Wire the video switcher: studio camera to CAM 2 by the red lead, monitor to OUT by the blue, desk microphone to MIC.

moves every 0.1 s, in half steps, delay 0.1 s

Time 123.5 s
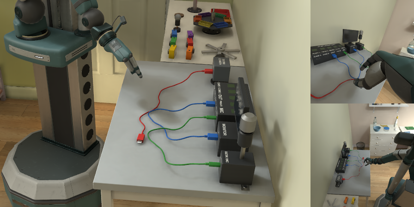C532 R480668562553585506533486407018t515524624i515570625m507543574e394566627

B574501513
B573501513
B571501512
B569501512
B567501511
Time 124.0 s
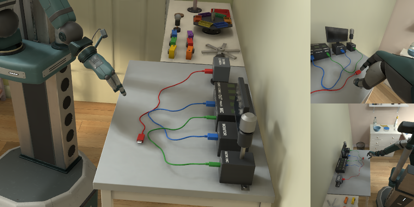C532 R468668532553585509537486408018t515524624i515570625m507543574e379566593

B564501510
B560500510
B556500509
B552500510
B549501510
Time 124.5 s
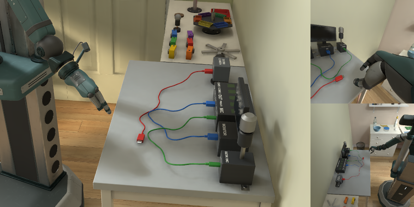C532 R459668506552585511541486410018t515524624i515570625m507543574e368566563

B544500509
B539500506
B534500505
B529500506
B523500505
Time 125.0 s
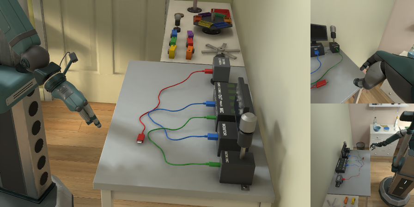C532 R454668490552585512543486411018t515524624i515570625m507543574e361566542

B517500504
B512500503
B507500501
B504500502
B506500507
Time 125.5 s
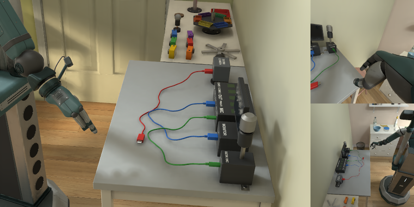C532 R453668484552585513544486411018t515524624i515570625m507543574e359566534

B512500516
B519501524
R500500500 B526501532
B533501538
B539502545
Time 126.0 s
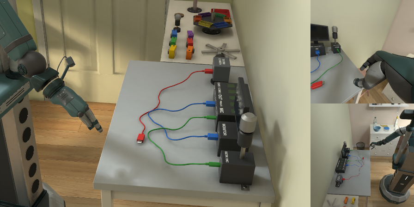C532 R456668485551585516550486414018t515524624i515570625m507543574e358566529

B544502553
R501500502 B549503559
B553503564
B558504569
B562504573
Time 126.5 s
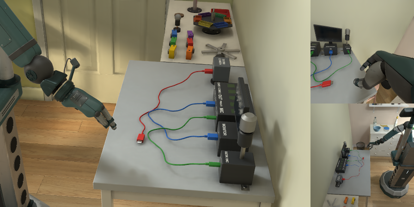C532 R465668488546585527568486428018t515524624i515570625m507543574e360566511

B565505578
B567505581
R501500502 B568506582
B570506583
B571506584
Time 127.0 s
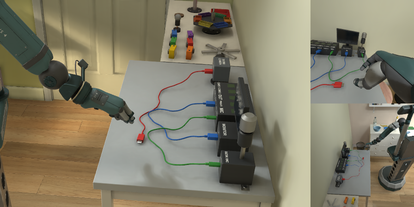C532 R476668495536585540586486451018t515524624i515570625m507543574e368566486

B571506583
B569506583
B568506580
B565505577
B563505574
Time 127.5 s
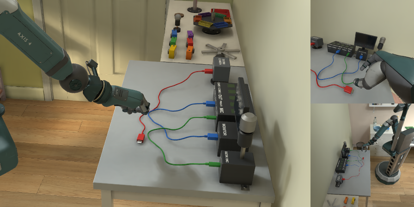C532 R485668505522585549597486480018t515524624i515570625m507543574e385566463

B559505571
B555504566
R500500500 B551504559
B547503553
B541503546
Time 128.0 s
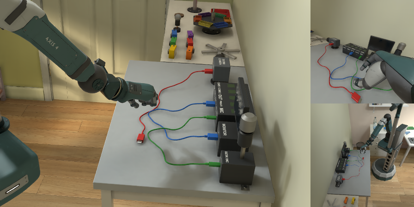C532 R489668515509585553599486505018t515524624i515570625m507543574e404566449

B534502538
B528502531
R501500498 B522502522
B516501514
B509501506
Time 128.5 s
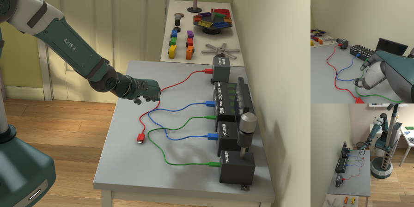C532 R491668520502585553597486518018t515524624i515570625m507543574e416566444

hold
hold
hold
hold
hold
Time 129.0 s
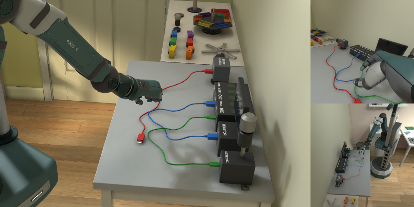C532 R492668519502585553597486518018t515524624i515570625m507543574e418566442

hold
hold
hold
R499508498508506502500 B500500500
R499518496517512507500
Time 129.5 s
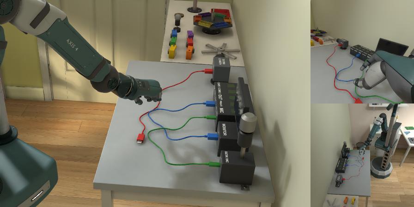C532 R491668520502584554597486518018t515524624i515570625m507543574e418566443

R500526492526520510500
R500532492532522511500
R498534491534522512500
R498534491534522512500
R500530492530518511500
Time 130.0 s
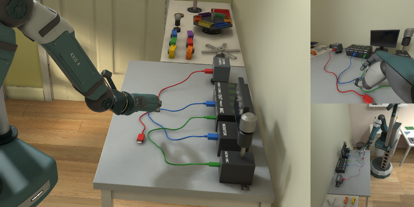C532 R491675519506568573600494498018t515524624i515570625m507543574e423569447

R500524494522514509500
R499512498513508506500
hold
R500500500
hold
R501502498
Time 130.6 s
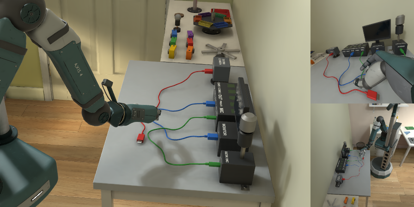C532 R491679518509558581599501489018t515524624i515570625m507543574e428573451

R494514492t500504499i501496499m500500499
R488530484t499500500i500499500m500500501
R483548474502502499500t500503500i500497500m500500499
R482556470t500502500i500498500m500500498
R483556474502502501500m500500497
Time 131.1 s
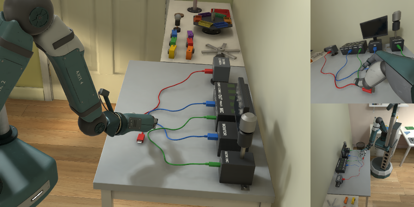C532 R489686514510557582599500488015t515525624i515568625m507543573e431575453

R488550484502502501500t500499500i500501500m500500502
R494544492m500500502
R499534498
R501518498
hold
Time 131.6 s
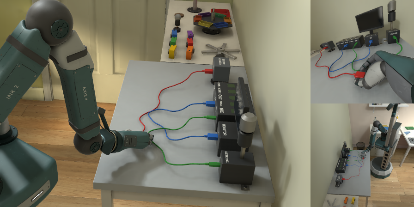C532 R487698511511556582599500487015t516525624i515569625m507543574e439584459

hold
Rt499503500i500497500m500500499
Rm500500497
hold
R500500500498498499500t499503500i500497500m500500497
R501498502487494500500
R501496504474490503500t499503500
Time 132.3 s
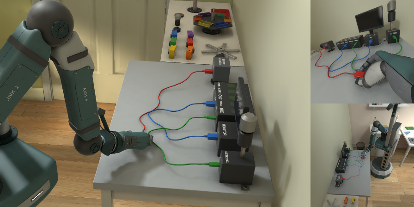C532 R487698511511557582599500487012t516528624i516566625m507543571e439584459

R502496507462482503500i500498499
R502494509454476501500t499503499i500498499
R502494509452470501500
R502494509455468497500
R499496510457464496500t498501500i500498500
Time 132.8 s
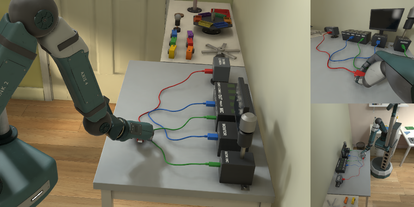C532 R487697512498581559600500505008t517531624i516564625m507543570e432576454

R499496510460462493500
R499498510464460489500
R499498510466458488500
R497500512468456487500
R495500511471456485500
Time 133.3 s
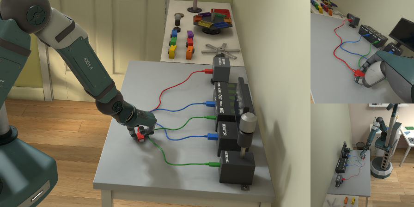C532 R486697513490597524592500539008t516530624i516564625m507543570e429575453

R493500508472454483500
R495500509475454480500
R493500508477454479500
R491500508480454477500
R491502508481454474500
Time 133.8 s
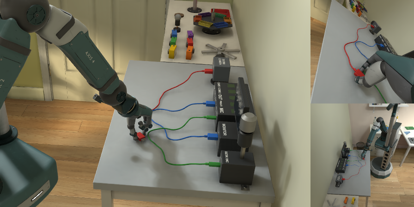C532 R486697515502600497568500573008t516530624i516564625m507543570e428575455

R490502507483454472500
R490502505484456470500
R491504504486456469500
R489504503489458466500
R489504503490460464500t500502500
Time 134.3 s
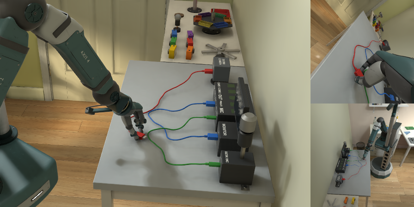C532 R485697516528595489537500593008t516530624i516564625m507543570e426574456

R491506502493462460500
R490506499496464457500
R490508499498468456500
R490508499501472454500
R492506500502478459500
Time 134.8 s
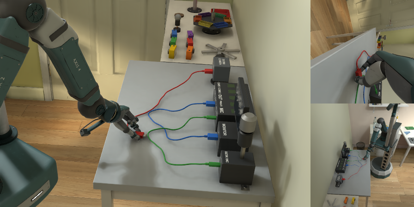C532 R483697516566575500500501600008t516530624i516564625m507543570e426576458

R494506500503484468500
R496506499502492480500
R498504499
Rt501503499i500497499
hold
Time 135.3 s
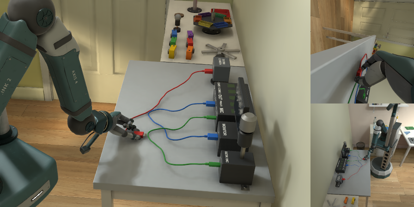C532 R483698517581557510487501599009t515530624i516565625m507543570e429580463

hold
Rt502507498i501493498
Rt503513496i502487496m500501498
Rt503518495i503482495m500500497
R499498502t503517495
R499478502m500500497
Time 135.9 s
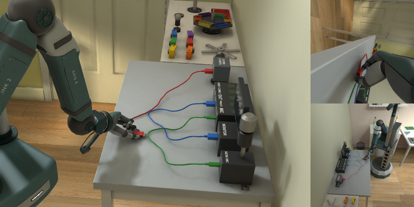C532 R483698517581557510487501599007t516531624i515563625m507544569e429580463

R501454502t502514496i502486496m500500497
R509432511t501509498i501492498
R520426523t500507498i500494498m500501498
R541446543499502502500
R558474559499502504500i501493498m500501499
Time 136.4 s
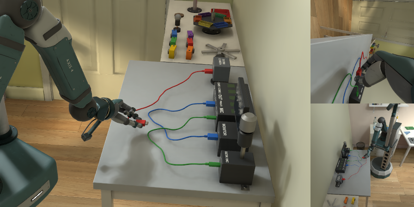C532 R485685519581557510487501599007t517531624i515563625m507544564e423573456

R566492567501502504500
R566498567501502502500t501509498i502491498
R566498567501502502500t501511497i502489497
R565500569499502502500t501513496i502487496
R565500569499502502500t501515495i501486495
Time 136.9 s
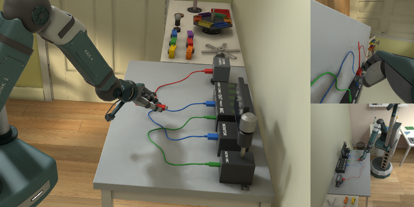C532 R502682536580560508490501599008t517531624i516563625m507545563e429579461

R563500569501502502500t501516495i502485495
R564500567501502502500t502517494i503484494
R565500569501502502500
R566502567499502502500
R564506565499502502500
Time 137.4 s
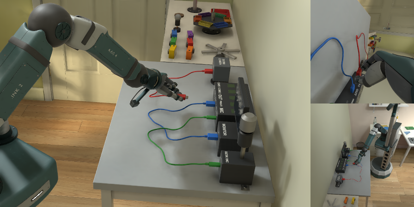C532 R519682553578562506492501600007t517532624i516562625m507545563e437591470

R561520549
R554534530502504501500
R542534512
R532526503501504498500
R525512499t501514496i501487496
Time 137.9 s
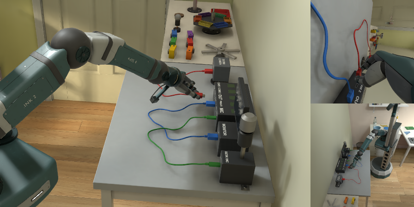C532 R535688564577564503495501600007t517532624i516562625m507545563e446608477

R521506500t501509498i500493498m500501499
R513500500t501507498i500494499
hold
hold
R498500499502500501500i501493498
